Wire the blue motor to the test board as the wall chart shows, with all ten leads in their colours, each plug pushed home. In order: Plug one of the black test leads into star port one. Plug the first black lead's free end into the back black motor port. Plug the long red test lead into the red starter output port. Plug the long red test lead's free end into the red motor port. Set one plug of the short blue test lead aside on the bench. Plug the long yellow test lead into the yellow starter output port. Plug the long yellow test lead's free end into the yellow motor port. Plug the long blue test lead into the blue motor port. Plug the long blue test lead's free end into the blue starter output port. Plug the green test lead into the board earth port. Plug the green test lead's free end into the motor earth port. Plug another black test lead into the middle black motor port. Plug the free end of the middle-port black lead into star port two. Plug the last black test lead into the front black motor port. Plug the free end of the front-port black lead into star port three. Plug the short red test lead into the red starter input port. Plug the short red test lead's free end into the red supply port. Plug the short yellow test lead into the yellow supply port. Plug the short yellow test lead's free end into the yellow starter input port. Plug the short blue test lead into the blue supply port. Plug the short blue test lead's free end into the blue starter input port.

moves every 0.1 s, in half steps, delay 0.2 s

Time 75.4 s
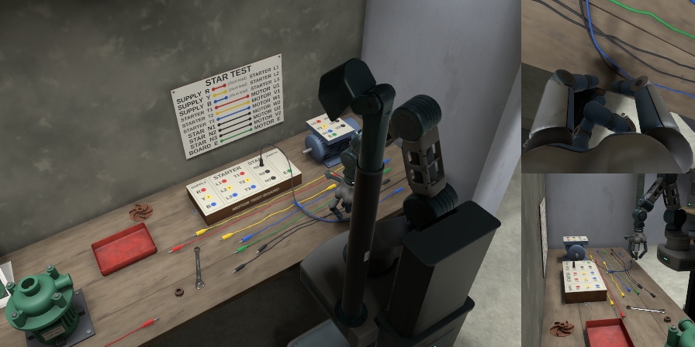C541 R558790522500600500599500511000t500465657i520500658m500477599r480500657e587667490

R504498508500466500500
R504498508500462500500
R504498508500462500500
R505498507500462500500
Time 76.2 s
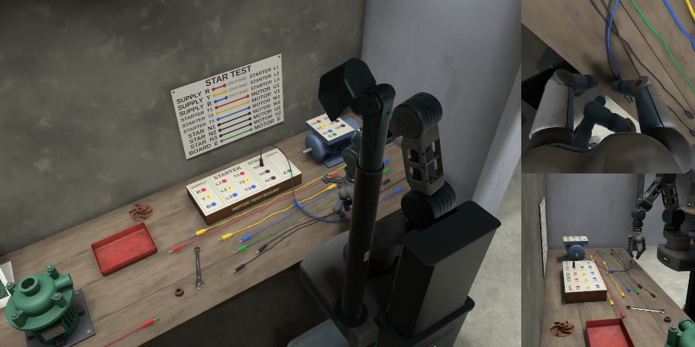C541 R560789525500600500584500554000t500465657i520500658m500477599r480500657e587667492

R505500507500462500500
R504498508500462500500e502506494
R504496508500462500500e502508491
R506498505500462500500
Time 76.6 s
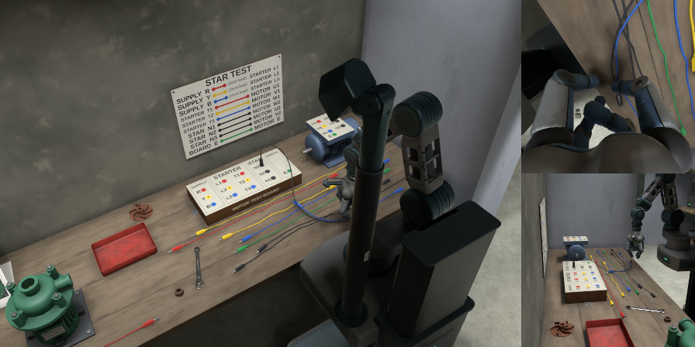C541 R561789527500600500565500576000t500465657i520500658m500477599r480500657e588666493

R505498509500462500500
R505500509500462500500
R504498508500462500500
R504498508500462500500
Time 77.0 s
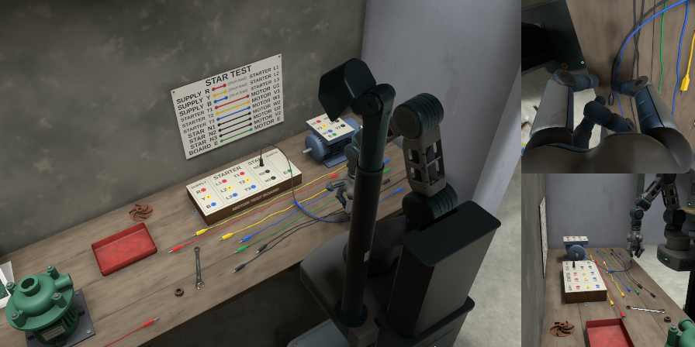C541 R562789528500600500541500591000t500465657i520500658m500477599r480500657e588667492

R504498508500462500500
R505498507500464500500
R505498507500464500500
R505498507500462500500
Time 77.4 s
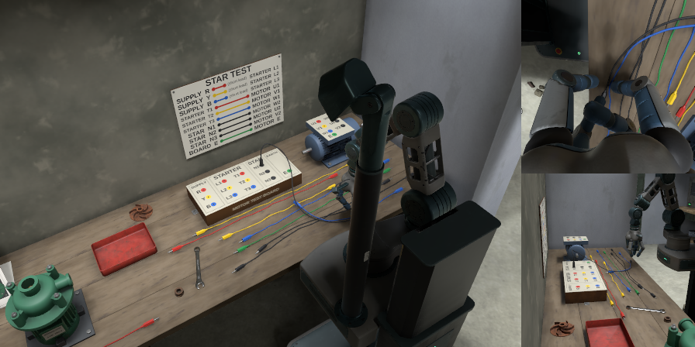C541 R563789530500600500514500599000t500465657i520500658m500477599r480500657e589667493

R505500507500462500500
R505500507500462500500
R504500508500462500500
R504498508501462498500
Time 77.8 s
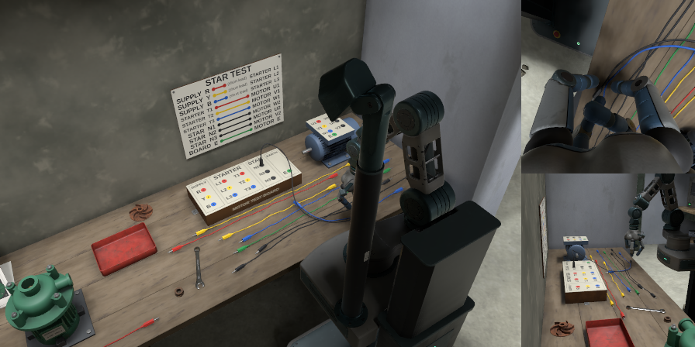C541 R564788531500600500486500599000t500465657i520500658m500477599r480500657e589667494

R505498507501466498500
R503500503500478500500
hold
hold
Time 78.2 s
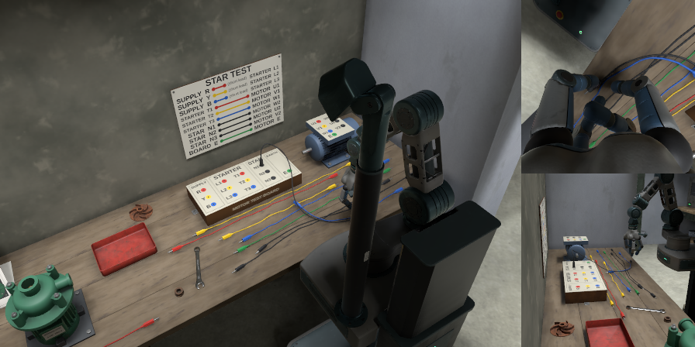C541 R565788533500600500459500591000t500465657i520500658m500477599r480500657e589667495

hold
R502500504500484500500
R502500507500468500500
R504500508500462500500
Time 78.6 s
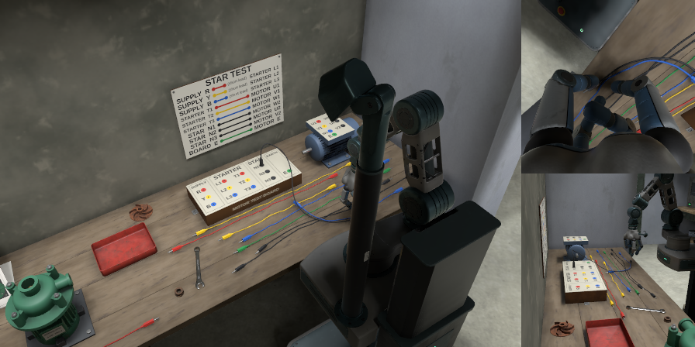C541 R565788533500600500456500590000t500465657i520500658m500477599r480500657e589667495

R505500507500462500500
R505500507500462500500e503506497
R505500507500462500500e503506497
R505498507501462498500
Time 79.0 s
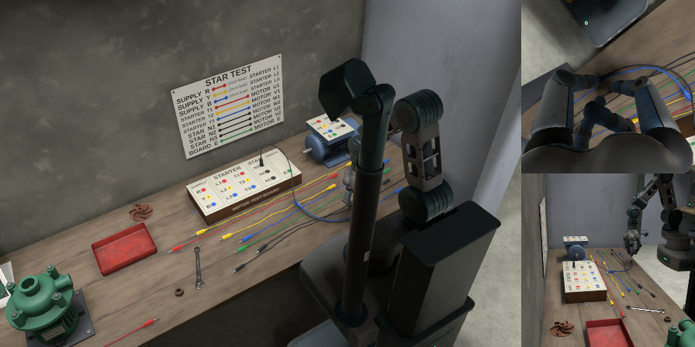C541 R566788535500600500434500575000t500465657i520500658m500477599r480500657e589667496

R502500510501462498500
R504502508500462500500
R505502507500464500500
R505502507500464500500
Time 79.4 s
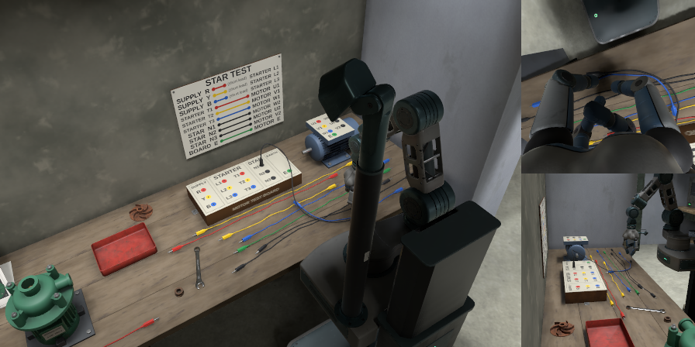C541 R566788536501600500416500554000t500465657i520500658m500477599r480500657e589667496

R504502508500462500500
R504502508500462500500
R505502507500462500500
R505504507500462500500
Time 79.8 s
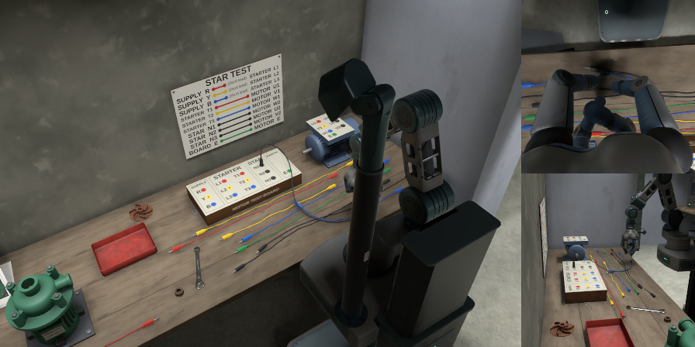C541 R567789538500600500404500528000t500465657i520500658m500477599r480500657e589668498

R503504505500462500500
R504502508500462500500
R504502508500462500500
R505504507501462498500
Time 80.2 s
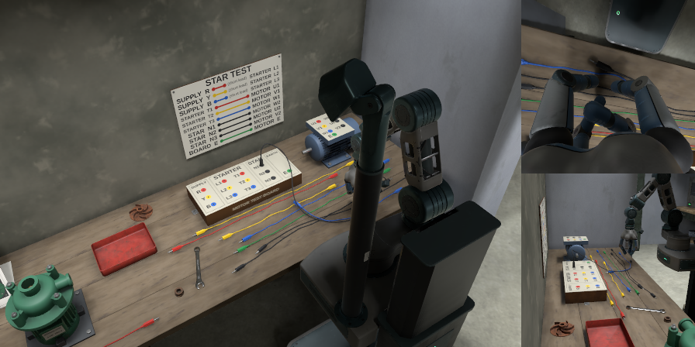C541 R568789539500600500400500500000t500465657i520500658m500477599r480500657e589668499

R503504505501464498500
R502502504500472500500
R502502504500482500500
R502502501500492500500
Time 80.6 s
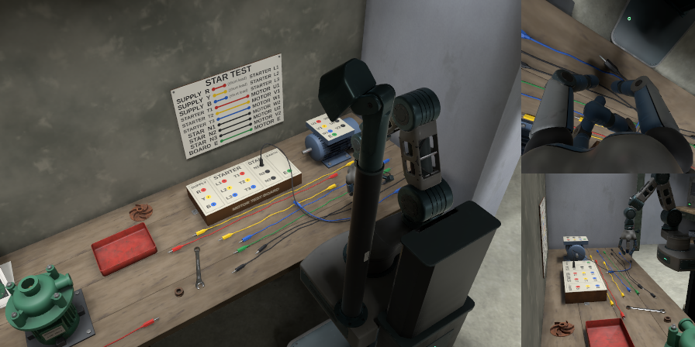C541 R569790541501600500404501472000t500465657i520500658m500477599r480500657e589668501

hold
hold
hold
hold
hold
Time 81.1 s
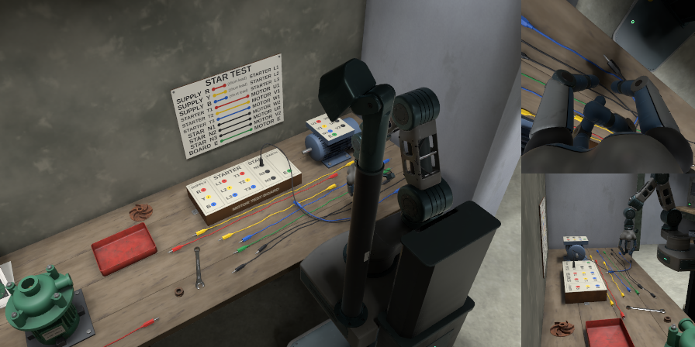C541 R569790541500600500407500464000t500465657i520500658m500477599r480500657e589668501

hold
R507512488504502498500
R516526477508506496500e499506486
R521540468509508495500e495516481
R520546467511508496500e490520487
R512542476507504498500e488518498
